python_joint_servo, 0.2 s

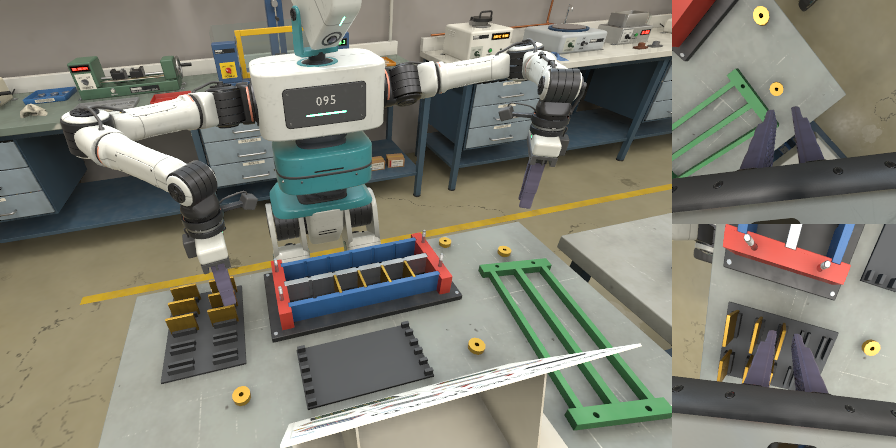R joints 102 58 -104 105 -85 84 -52, 451 -289 913, 0 1 -100, 99 14 0, 23. L joints 126 74 -118 105 100 -94 85, 409 410 983, 0 0 -100, -84 55 0, 23. Torso joints 344. Base. Camera 1024 -175 1464, -79 17 -59, 24 97 -4
right.servo_j([1.775, 1.004, -1.819, 1.828, -1.479, 1.466, -0.905])
right.gripper.move(0.023)
left.servo_j([2.195, 1.300, -2.068, 1.831, 1.751, -1.637, 1.487])
left.gripper.move(0.023)
torso.move(0.344)
base.move(0.000, 0.000, 0.000)

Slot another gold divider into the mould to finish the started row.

right.servo_j([1.760, 1.047, -1.831, 1.825, -1.507, 1.454, -0.826])
